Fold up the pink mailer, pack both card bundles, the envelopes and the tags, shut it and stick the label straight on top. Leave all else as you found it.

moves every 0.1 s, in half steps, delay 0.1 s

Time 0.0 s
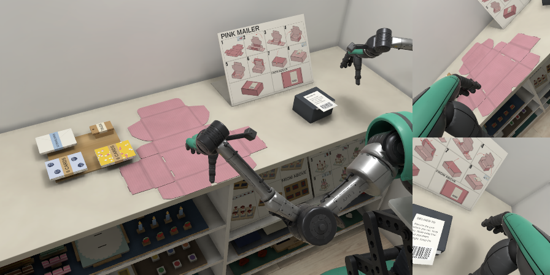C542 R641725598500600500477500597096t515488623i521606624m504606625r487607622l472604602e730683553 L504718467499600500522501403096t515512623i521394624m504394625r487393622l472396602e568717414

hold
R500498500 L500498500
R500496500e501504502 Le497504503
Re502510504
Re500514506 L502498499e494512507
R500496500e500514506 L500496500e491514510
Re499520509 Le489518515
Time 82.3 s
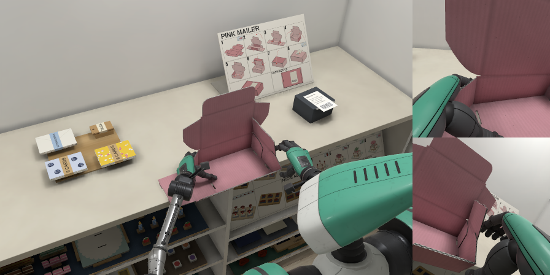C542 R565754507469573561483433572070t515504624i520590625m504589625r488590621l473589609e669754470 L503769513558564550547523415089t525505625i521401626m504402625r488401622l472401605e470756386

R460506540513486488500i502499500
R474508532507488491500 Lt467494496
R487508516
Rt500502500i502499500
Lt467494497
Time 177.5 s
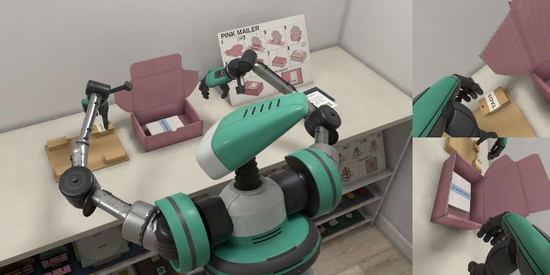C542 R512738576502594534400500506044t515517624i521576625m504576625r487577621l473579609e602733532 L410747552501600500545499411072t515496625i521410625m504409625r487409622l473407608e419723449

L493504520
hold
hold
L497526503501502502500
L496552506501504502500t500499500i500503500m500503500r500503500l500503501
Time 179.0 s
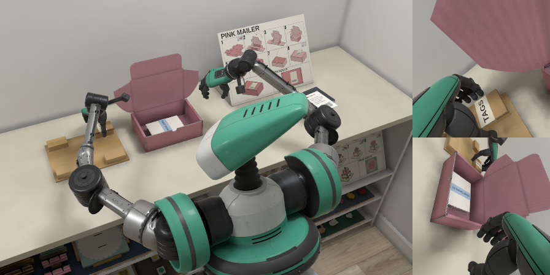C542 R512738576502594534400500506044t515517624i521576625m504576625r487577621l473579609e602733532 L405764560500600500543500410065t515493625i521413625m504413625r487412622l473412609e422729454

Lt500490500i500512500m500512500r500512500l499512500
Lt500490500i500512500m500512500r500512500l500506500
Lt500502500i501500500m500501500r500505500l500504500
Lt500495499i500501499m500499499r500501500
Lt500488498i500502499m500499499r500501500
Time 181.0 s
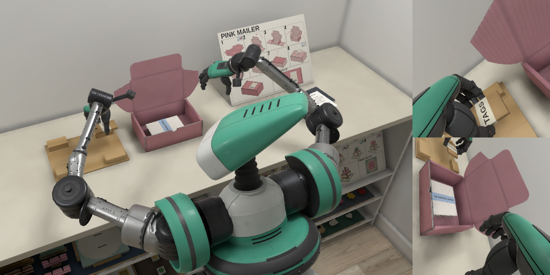C542 R513727573498596528405489530082t515499625i521594626m504596626r487595622l473594607e603730532 L414749543499600501543501410043t516485625i521427626m504427626r488427622l472431609e415725441

R504454488491530515500r500509500l499507497 L576482501
R504450488491532515500t500496499 L587488527
R504448488492532516500l500502499 L593494542e529486560
R505450487492532516500 L592498547e535484564
R505452485492530516500 L591498547e539488564
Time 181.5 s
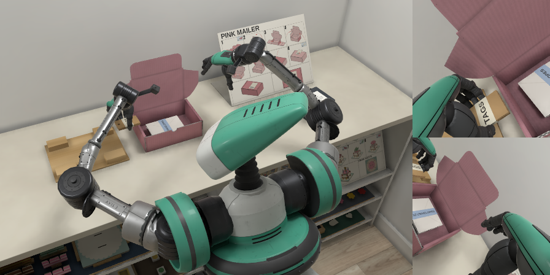C542 R513715570491597521421480557096t515488623i521604625m504606626r487606622l472604603e602726532 L436745547500600500543500410043t516485625i521427626m504427626r488427622l472431609e417723446

R504452488493530516500 L591500547e544490564
R503464490494522511500 L591504547
R501476493496514506500 L588506546500498500500
R501488497497508503500 L576522543
R501496497 L557544533
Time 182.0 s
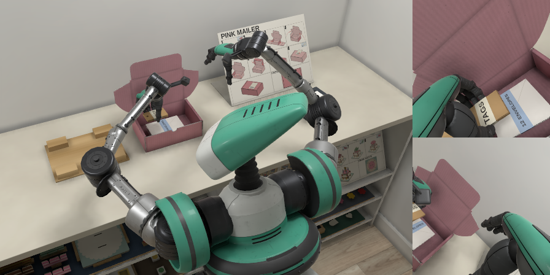C542 R514705568485597519436476573096t515488623i521604625m504606626r487606622l472605602e600721533 L459746560500600499544499410043t516485625i521427626m504427626r488427622l472431609e430720463

R500500500500500500500 L532558521
L513560510e502522504
Re506496498 L502548504
L500534500t500488498i500506499m501503499r500501500
R501498497 L501516497t500496500i500502500m500501500
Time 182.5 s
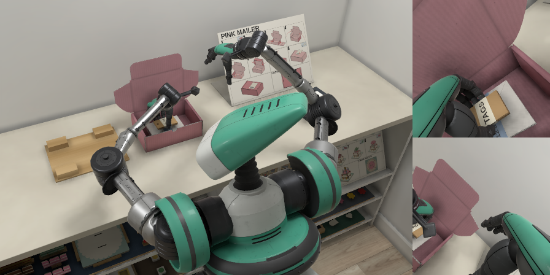C542 R514705568484597518437476574096t515488623i521604625m504606626r487606622l472605602e600721533 L465760564500600499544499410043t516485625i521427626m504427626r488427622l472431609e434725468

Lt500501500i500499500m500499500r500499500l500499500
Lt500501500i500499500r500499500l500498500
Lt500501500i500498500m500498500r500498500l500497500
Lt500502500i500497500m500497500r500497500l500497500
Lt500505500i500492500m500492500r500493500l500493500
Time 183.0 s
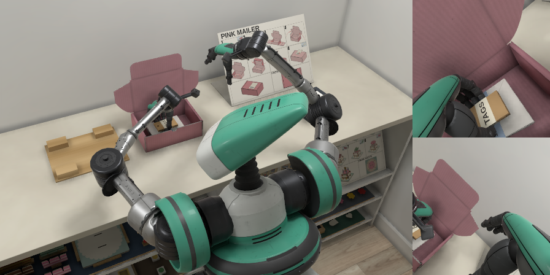C542 R514705568484597518437476574096t515488623i521604625m504606626r487606622l472605602e601720532 L465761564500600500544500410047t515487625i521425626m504425626r488425622l472428609e434726468

Li500490500m500491500r500492500l500487500
Lt500501500i500491500m500492500
Lt500498499i499495499m500495499l500494500
L500494500t500498500i499499500
L496464495i500502500
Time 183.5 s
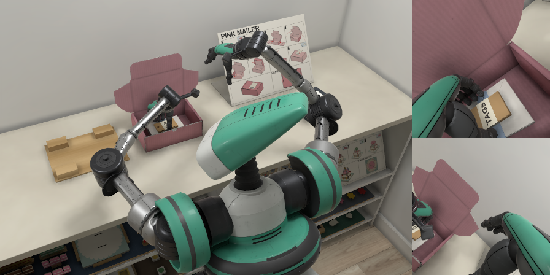C542 R514705568484597518437476574096t515488623i521604625m504606626r487606622l472605602e601720532 L465762564500600500544500410060t516490624i521414625m504415625r488417622l472415609e434726468

L491430489i500503500m500502500
L478416477502500499500m500503501
L461424468502500495500t500498500i500502500m500502501r500503500l500503500
L438442460505500487500t500492499i500507500m500506500r500508500l500508500
L421460454510500481500t500489500i500511500m500511500r500511500l500510500e443502435
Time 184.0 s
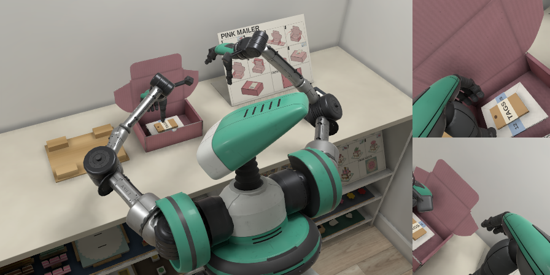C542 R514705568484597518437476574096t515488623i521604625m504606626r487606622l472605602e601720532 L459745559503600501544500410056t516488625i521418625m504417625r488419622l472417609e431721465

L412468454511500478500t500498500i500502500m500501500r500504500l500504500e441508425
L411468456510500477500t500494500i500503500m500502500r500504500l500503500e451512427
L411470467510500477500t499498500i500503500m500504500l500502500e463514442
L411468478510500477500t500496500m500505500e474510452
L410468491510500477500t500501500i501500500m500502500e485508467
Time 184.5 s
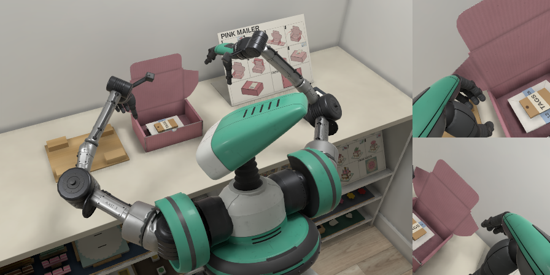C542 R514705568484597518437476574096t515488623i521604625m504606626r487606622l472605602e600721532 L437736549522597511544500410038t515479624i521427625m504426625r488428622l473425609e417723447

L410466502512500478500t500494499i500503500m500501500
L410466513512500478500t500499500i500501500m500502500
L415468520511500478500t500496500i500502500
L446480516505500487500t500502500i500499500
L481494508502500495500
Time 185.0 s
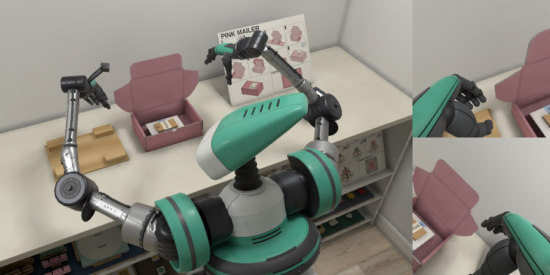C542 R514705568484597518437476574096t515488623i521604625m504606626r487606622l472605602e600721532 L414727551542589520543500410032t515476624i521429625m504428625r488428622l473426609e416724444

hold
hold
R456496492500508500500 Lt500498500i500503500m500502500r500502500l500502500
R412496486500516500500 Lt500497500i500502500m500501500
R389494483503520501500 L497500499t500499500m500502500
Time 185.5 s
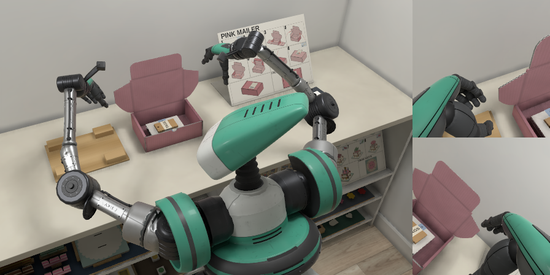C542 R508705567485597519440476576096t515488623i521604625m504606626r487606622l472605602e598720533 L414727552542588520543500410032t515477624i521430625m504430625r488429622l473427609e417724445

R390494484503520501500 Lt500497500i500502500
R393494487503520501500e399464491 Lt500493499i500504499m500503499
R398492494503520501500e406458482 Lt500500501i500501500m500501500
R403486507505516502500e410464476 Lt500503500i500499500m500499500
R408482524505512502500
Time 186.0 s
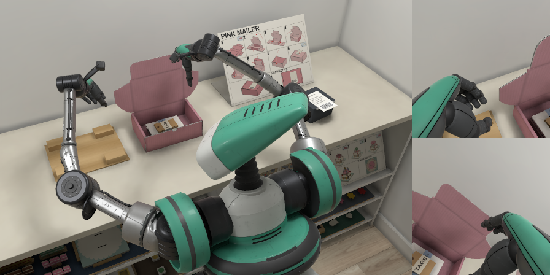C542 R480703564489597522454475585096t515488623i521604625m504606626r487606622l472605602e571711532 L414727552542588520543500410026t515473624i521432625m504432625r488430622l473428609e417723445

R419480544506506504500 Lm500499500
R428478557506502504500
R442490558508500503500
R454506551509500505500
R468530539
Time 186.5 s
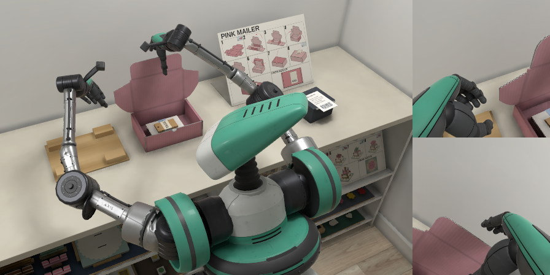C542 R461700576488596526458471586096t515488623i521604625m504606626r487606622l472605602e550704523 L414727552542588520543500410030t515476624i521431625m504431625r488430622l473428609e417723445

R479550528506500504500
R489566520
R495572513505500502500e521542526
R501562502505500502500e530536525
R506546489506500504500
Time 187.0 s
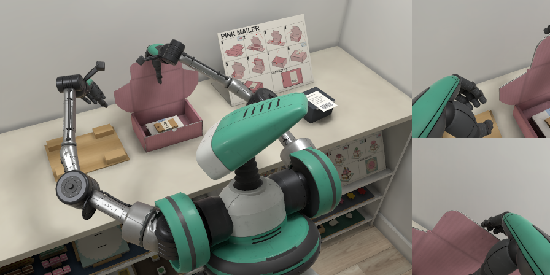C542 R456715582486594531459466585096t515488623i521604625m504606626r487606622l472605602e548711525 L414727552542588520543500410030t515476624i521431625m504431625r488430622l473428609e417724445

R511532478506500504500
R514526475506500504500
R515522472506500504500
R514524471509500505500
R513532473513500505500
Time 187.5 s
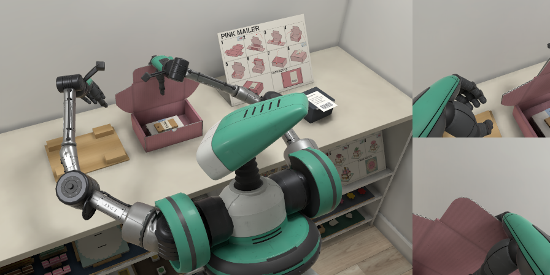C542 R459721576482591538460458582096t515488623i521604625m504606626r487606622l472605602e557718530 L414727551542588520543500410030t515476624i521431625m504431625r488430622l473428609e417723445

R512538478516500507500
R509546485519500510500
R504552494524500512500e532534511
R499556503528500515500e527534508
R497544508531500518500
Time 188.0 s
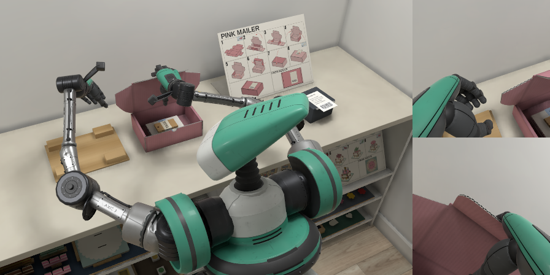C542 R462728571474579555465439571096t515488623i521605625m504606626r487606622l472605602e566725533 L414727551542588520543500410030t515476624i521431625m504431625r488430622l473428609e417723445

R497536508530500516500l500499500
R496528510525500514500t500503501m500498500r500498500
R499496509t500508502m500492500r500492500
R504462505495500498500t500511501m500489500r500488500l500501500e500476500
R512440504489500494500t500512500m500489499r500489500e503460501
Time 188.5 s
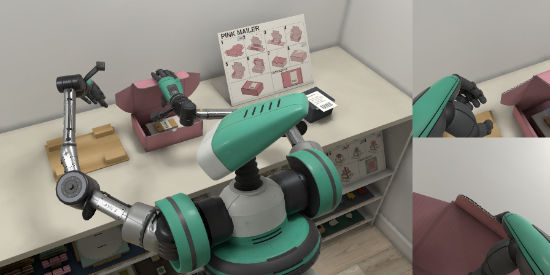C542 R461729572466563570472423557096t515493624i521607624m504601626r487601622l472604602e570731534 L414727552542588520543500410030t515476624i521431625m504431625r488430622l473428609e417723445

R522434502488500496500t500510500m500489500r500489500e511462500
R533450508482496499500t500511500m500488500r500488500
R544462517477492501500t500513500m500488500r500488500
R556482527470490501500t500512500m500488500r500488500
R564492534467488503500t500511500m500488500r500488500
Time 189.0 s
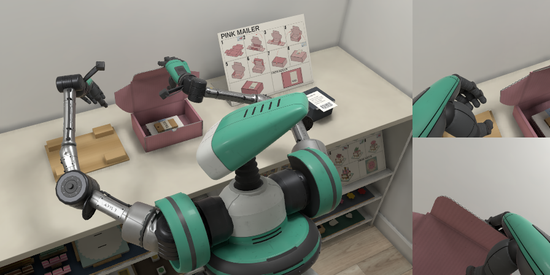C542 R469717575466575557468434568066t515512625i521604625m504582625r487581622l472604602e575724535 L414727552542588520543500410030t515476624i521431625m504431625r488430622l473428609e417723445

R570502539465486505500t500509500m500489500r500495500e572506501 L501500502
R571506542464486506500t500508500m500495500r500494500e568506498 L501498508
R566506546463488504500t500498500i500498501m500500499r500510500e552506496 L504500524501500497500
R557506550463490504500t500505498i500493502m500499499e533504495 L505502539502500495500
R547504552463492504500t501518495i500485503m500493498r500507500l500499501 L514504540503500497500
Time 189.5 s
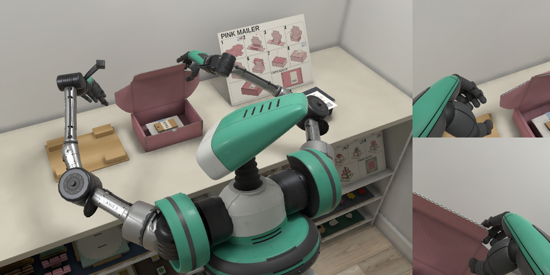C542 R486718584458587525461457582052t515521625i521603625m504572625r487578622l472604602e591725535 L414727555544588521543500410030t515476624i521431625m504431625r488430622l473428609e418723448

R539502553463494504500t502526492i499483502m501491498r500500499 L524502533504498498500
R529504549463494504500t500495502i500501499m500500501r500494500l500497502 L534502525
R518508544465494504500t499487504i500502498r500489500l500493503 L537502522
R504518531470496501500i501498498r500490500l501492504 L541502520
R490528513476498499500i500493499r500495500l501493503 L540502518503500501500
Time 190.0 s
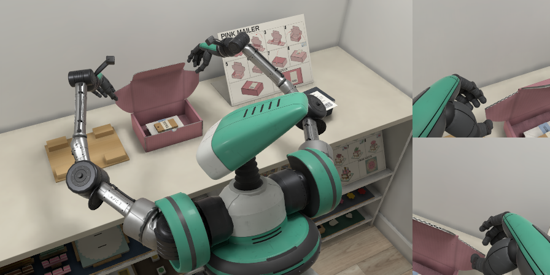C542 R494720596454588493457485589038t515527624i521592626m504569625r487574622l472598605e589724535 L422728563545587522544501410030t515476624i521431625m504431625r488430622l473428609e422723454

R478538498480500499500i500491499r500498500l501494503 L535502516
R470540491484500498500i500489500l500492502 L529502512
R480526493491500499500i500488500l500489502 L516500507
Ri500488500l500489500 L505500502
R499500498t501508498i500498499m500497499l499489499
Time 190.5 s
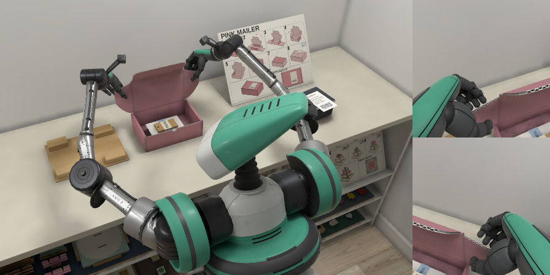C542 R489728596454587480456498590033t515525624i521575625m504570625r487570622l473583611e581725535 L428728567544587523544502410030t515476624i521431625m504431625r488430622l473428609e423723456

Rt500499500i500499500m501500500l499500499
Rt499500500i500498500m500499500l500506499
Rt500506499i500493500m500498500l500501499
Rt500498500i500497500m500501500l500496499
Rl500491500 L499500498
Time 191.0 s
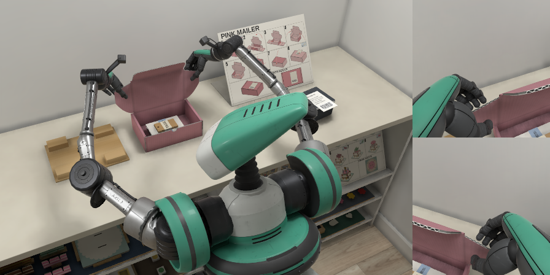C542 R489728595454587480456498590023t515530623i521568625m504567625r487570622l472579609e581725535 L429728567544587523544502410030t515476624i521431625m504431625r488430622l473428609e424723456

Rt500494501
hold
hold
R502500495503502501500 L502500495503500503500
R505500491506502504500t500502500i500498500m500498500r500497500l500497500 L503500492508500503500t500498500i500502500m500502500r500504500l500503500
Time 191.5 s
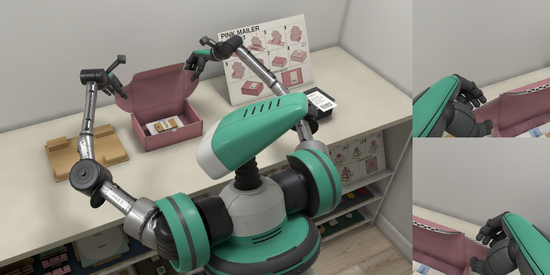C542 R489728595454587480456498590030t515524624i521569625m504570625r487570622l472572609e581725535 L429728567544587523544502410030t515476624i521431625m504431625r488430622l473428609e423723456

R504500494505500502500t500505500i500496500m500495500r500495500l500495500 L501500493t500496500i500504500m500505500r500506500l500505500
Ri500496500r500495500l500495500 Li500504500r500506500l500505500
R499498498t500504500i500496500m500495500r500494500l500494500 Lt500497500i500504500m500505500r500506500l500505500
Rt500504500i500496500m500495500r500494500l500494500 Lt500497500i500504500m500505500r500506500l500505500
Ri500496500m500495500r500494500l500494500 Lt500497500i500504500m500505500r500506500l500505500
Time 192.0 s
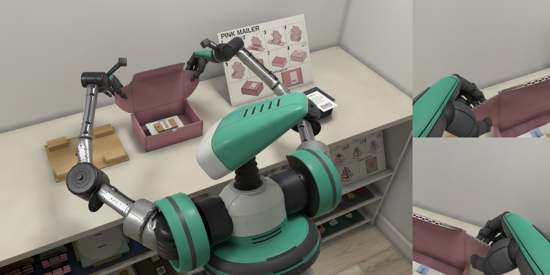C542 R489728594453587483456495590020t515529624i521564625m504564625r487563622l472565609e584727535 L429729566543586526544505410021t515472624i521436625m504437625r488438622l473434609e422725454

Rt500504500i500496500m500495500r500494500l500494500 L501498497t500497500i500504500m500505500r500506500l500505500
Rt500504500i500495500m500495500r500494500l500494500 Lt500497500i500505500m500505500r500506500l500506500e497490497
Rt500504500i500495500m500495500r500494500l500494500 Lt500496500i500505500m500505500r500506499l500506500
Rt500504500i500495500m500495500r500494500l501495500 Lt500496500i500505500m500505500r500501499l500506500
Rt500504500i500495500m500495500 Lt500496500i500505500m500505500l500505500
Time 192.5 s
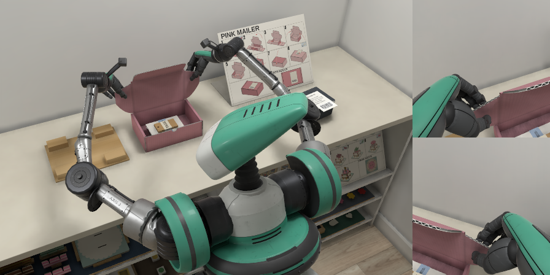C542 R490728594453587482456495590006t515535624i521557625m504556625r487554622l472555610e584727535 L429729566543586526544505410008t515467624i521443625m504445625r488447622l472443609e421724453

Rt500504500i500495500m500496500 Lt500496500i500505500m500504500r500499500
Rt500501500i500499500m500500499l500498500 Lt499496501i500504500m500501500
Rt500506498i500498499m500499499r501497499l500498500 Lt499496500
Rt501512496i500496498m500498499 Lt500497499m500502499l500503500
Rt501514494i499494497m500497498r501497498 Lt501493497i500505498m500504498r500501500l500504500
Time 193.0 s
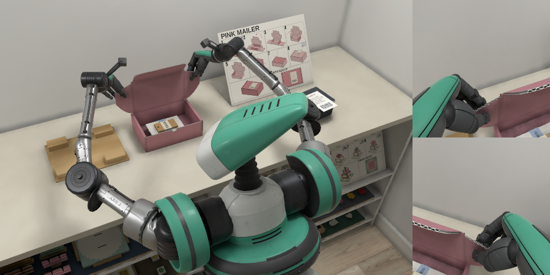C542 R490728594453587482456495590000t515538624i521553625m504553625r487551622l473551610e584727535 L429728565543586526544505410001t515463625i521447626m504447626r488446622l472447609e421724453

Rt501513495r500497498 Lt502488495i499508496m500506497r500502499
Rt501513495i499493497m500496498l500498500 Lt502487495i499508496
R502498499500502500500r500498499 L502498499500498500500t501487495i499509497m501505498
R501498497493514499500 L501498497494488496500
R502498495486526497500e498480501 L502498495488476492500
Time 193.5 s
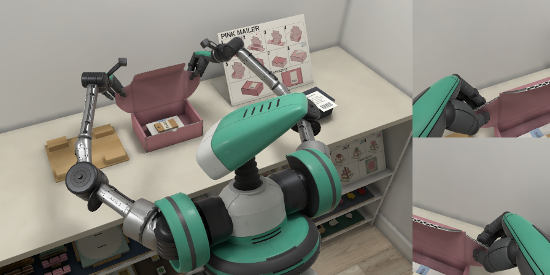C542 R490728594453587483458495591000t515539624i520552625m504552625r487551622l473549610e584727535 L429729566543586526545505411000t515462624i521448626m504448625r488447621l473451609e421724453

R500498496483532494500 L503498497485468491500
R500498496483534494500 L503498497484466492500
R500498494483534494500i500495499 L505498496483466490500
R499498492483532494500 L507498495485466489500t502486495i499506497
R500498489485534495500 L510498494488466492500
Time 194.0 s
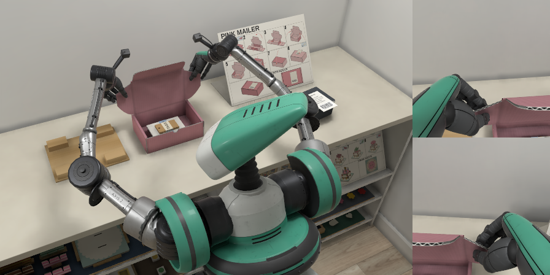C542 R490728593452586483486511598000t515538624i520551625m504552625r487553622l473549610e582722535 L429729565543586527568488428000t514463624i521450625m504448626r487446621l473451609e423720455

R498498486488536498500 L512498493491466493500
R499500481489536500500 L515498489493464494500
R498500479489536500500 L519498488495462493500
R497500477491536499500 L519500488494464491500t504486495i500505498r501503499
R496502476492536501500 L519500488496464491500
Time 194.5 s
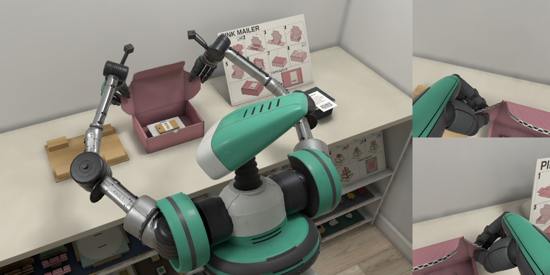C542 R490728590449585491518522596000t515538624i521552625m504552625r487552622l473549610e579720535 L432729562539585535587479455000t514463624i520450625m504448626r487446621l473451609e424718457

R496504476492536507500 L521502487500464489500e502492499
R496504476494534511500 L521504487504464490500
R496506476494534511500 L521504487506466489500
R496508476494534511500 L521508487506466489500
R495510476495534513500e498504501 L520508490508466488500
